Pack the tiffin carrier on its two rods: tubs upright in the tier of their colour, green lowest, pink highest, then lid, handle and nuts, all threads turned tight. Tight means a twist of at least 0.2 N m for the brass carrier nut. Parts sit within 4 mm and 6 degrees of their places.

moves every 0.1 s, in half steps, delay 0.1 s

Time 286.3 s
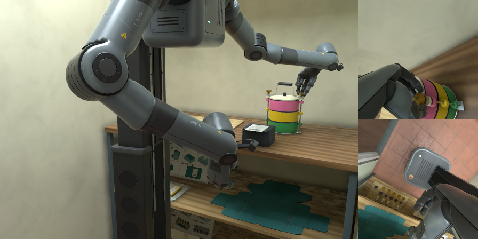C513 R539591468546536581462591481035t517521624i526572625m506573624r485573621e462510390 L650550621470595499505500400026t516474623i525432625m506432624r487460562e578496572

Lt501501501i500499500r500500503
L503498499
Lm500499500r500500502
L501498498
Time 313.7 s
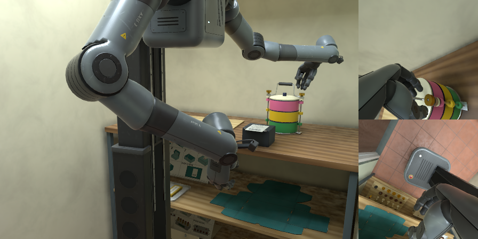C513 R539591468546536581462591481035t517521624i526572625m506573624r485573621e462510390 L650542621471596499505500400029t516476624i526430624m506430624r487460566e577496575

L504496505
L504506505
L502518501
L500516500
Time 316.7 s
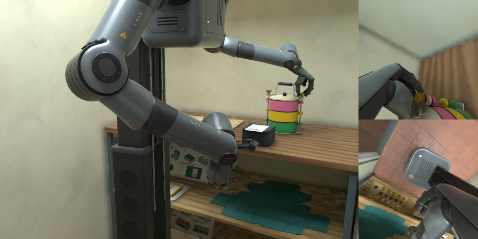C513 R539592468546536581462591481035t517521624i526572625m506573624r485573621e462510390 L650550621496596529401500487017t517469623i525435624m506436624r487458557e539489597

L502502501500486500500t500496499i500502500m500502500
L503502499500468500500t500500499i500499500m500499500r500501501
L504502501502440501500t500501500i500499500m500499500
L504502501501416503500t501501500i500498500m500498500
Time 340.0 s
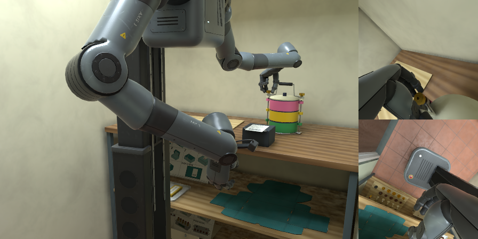C513 R539591468546536581462591481035t517521624i526572625m506573624r485573621e462510390 L617549647500600500558500418026t517474623i525433624m506432624r487459562e553507580

L499500502500502500500r500500505
L499500502500504500500t500496500m500504500
L501500498500504500500t501497499m500501499r500500501
L502500497500524500500t502483495i499507498m500506498r500500498
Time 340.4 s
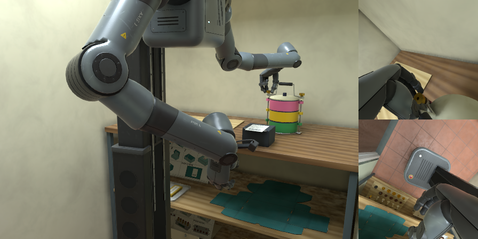C513 R539591468546536581462591481035t517521624i526572625m506573624r485573621e462510390 L617549647500600500554500416020t517471623i525435625m506435624r487460567e553507580

L501502496500566500500t503472490i499513496m500512495r500500497e420506518
L499502494499598497500t503471488i499515494m500514494r500500497
L496502495498610499500i499516495m500515494r500500497
L496502499498612499500t503475490r500500497e392472528
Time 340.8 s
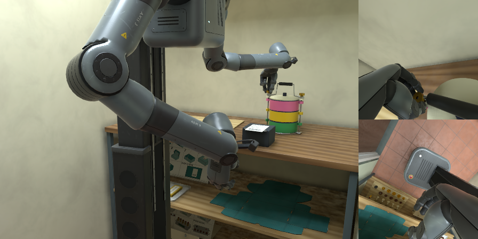C513 R538591468546536581462591481035t517521624i526572625m506573624r485573621e462510390 L617549646500600500495500400016t517467622i525436624m506435624r487459563e532507584

L496502499498612499500t503477491i499515495m500514494r500500497
L494502501498610499500t502479492i499513495m500512495r500500497
L494502501497606498500t502482494i499511497m500510497
L493502503497600498500t501485495i499509497m500509497r500499497
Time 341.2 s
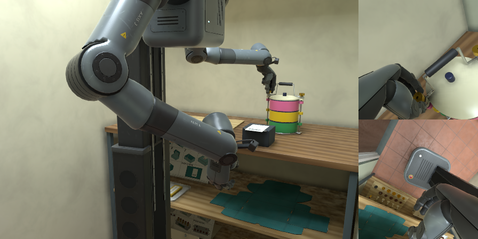C513 R539592468546536581462591481035t517521624i526572625m506573624r485573621e462510390 L617549646499600500422500437016t517468623i525436624m506435624r487459560e516496592

L495502504498592499500t501486495
L499504504498584499500t501487496m500509497
L501502503498564499500r500499499
L501500503498530499500t501482494i499511497m500510496
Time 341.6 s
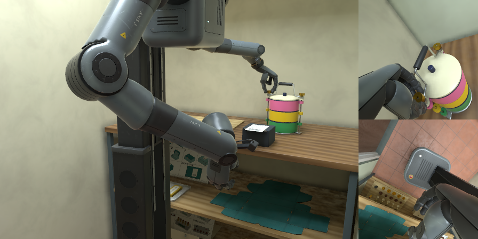C513 R539592468546536581462591481035t517521624i526572625m506573624r485573621e462510390 L617549646500600501400500493017t517469623i525436624m506436624r487458557e519485599

Lt501480493r500499499
hold
hold
L502502501500484500500t500490497i500505498m500505498
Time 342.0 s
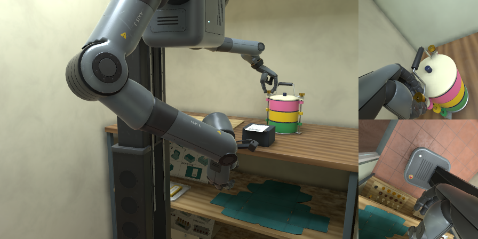C513 R539592468546536581462591481035t517521624i526572625m506573624r485573621e462510390 L617549646500600500400500495016t517469623i525437624m506436624r486457556e520485599

L502502504500464500500t500501500i500501500m500501500
L501502503500444500500i500499500m500499500
L499502502500428500500t500501500i500498500m500498500
L500504500500416500500t500501500i500498500m500498500e491552470
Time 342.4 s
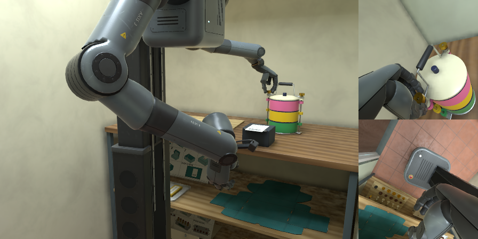C513 R539592468546536581462591481035t517521624i526572625m506573624r485573621e462510390 L617549646500600500409500458020t517471623i525434625m506435624r486457556e515487597

L501502498502404501500t500502500i500498500m500498500
L504500498502392501500
L507498497502386501500
L507500497503386502500
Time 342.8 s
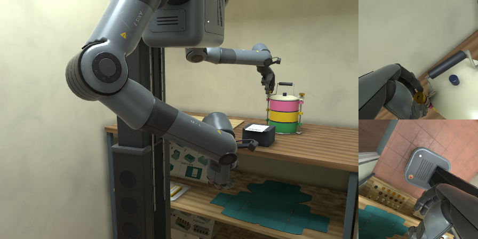C513 R539591468546536581462591481035t517521624i526572625m506573624r485573621e462510390 L616549647501600499465499406024t517473623i525432625m506433624r486457556e523502589

L506500499503388502500t500501500r500501503e604530474
L503498502502392501500i500499500m500499500r500502506
L501496503501404503500t500502500r500502507
L500498500501426503500r500501506
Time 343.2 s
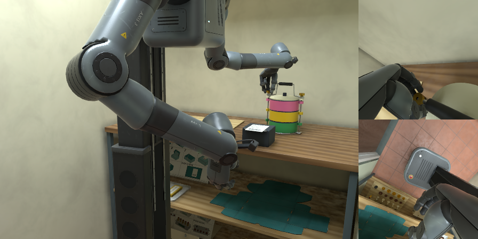C513 R539591468546536581462591481035t517521624i526572625m506573624r485573621e462510390 L617549647501600500542499409026t517474623i525432625m506432624r487459562e546506583

L500496500501460503500r500500504
Lr500500503
L498498499502498501500t500500501
L500500500t501500501
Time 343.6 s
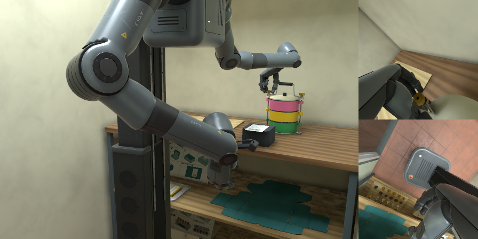C513 R539591468546536581462591481035t517521624i526572625m506573624r485573621e462510390 L617549647500600500558500418027t516475623i525432625m506432624r487460566e552506581

hold
Lt501496500i500504500m500503501
L500500500499502502500t500494500i500505500m500504501
L498502499499504502500m500504500
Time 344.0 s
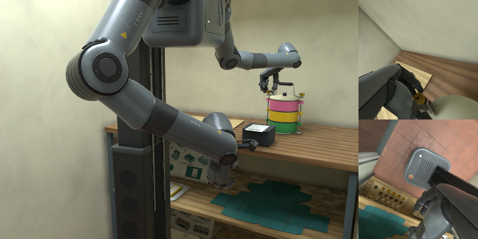C513 R539592468546536581462591481035t517521624i526572625m506573624r485573621e462510390 L617549647500600500557500418022t517472624i525434625m506434625r487460566e552506581

Lt500495499
L501502498498516499500t501488496i500505498m500505497r500500497
L502502497498558499500t501485495i499507498m500507497e432504519
L501502496498594499500t501487496m500506498r500500497
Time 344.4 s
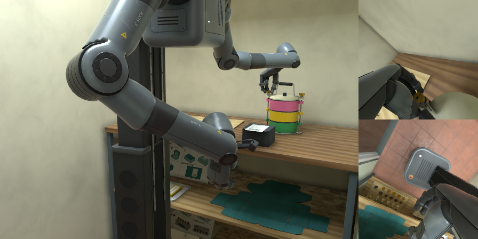C513 R539592468546536581462591481035t517521624i526572625m506573624r485573621e462510390 L617549647500600500539500408017t516469623i525436624m506435624r487460564e545506583

L498502496498608499500t502486496i499508498m500508497r500500497
L497502498498612499500t502482494i499510497m500510496r500500497e390472527
L496502499497612498500t502480493i499511496m500511496r500500497
L496502499497610498500t502481493m500510496r500500497
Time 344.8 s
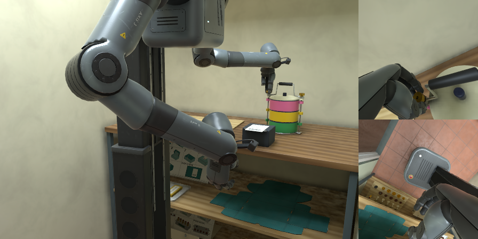C513 R538591468546536581462591481035t517521624i526572625m506573624r485573621e462510390 L617549646499600500457499410016t517468623i525436624m506435624r487460561e522501589

L494502501498604496500
L494502501498598496500t502481493m500511496r500499498
L496502502498590499500t502480493i499512497r500499498
L498502503498584499500t502479492i499513496
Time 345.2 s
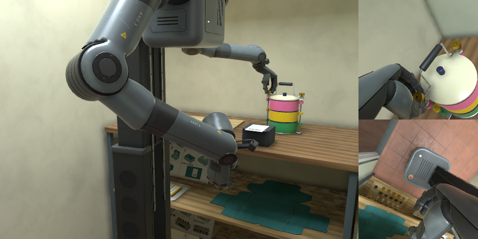C513 R539591468546536581462591481035t517521624i526572625m506573624r485573621e462510390 L616549646499600500407500464016t517468623i525435624m506435624r487459558e516487597

L501500503498570499500r500499499
L502500501498538499500t502481493i499512496
hold
L502500501t502481494i499510497m500509497r500499499
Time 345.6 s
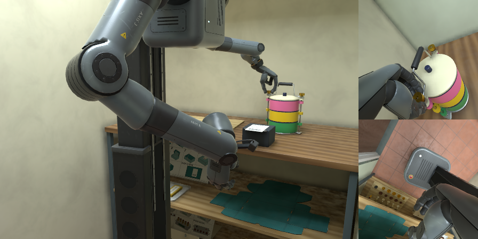C513 R539592468546536581462591481035t517521624i526572625m506573624r485573621e462510390 L617549646500600500400500496016t517469623i525436624m506436624r487458557e519484599

hold
Lt502482494
Li499509497
Lt502483494m500508497
L499500502
hold
Lt502482494
Lt502481494i499510497m500509497
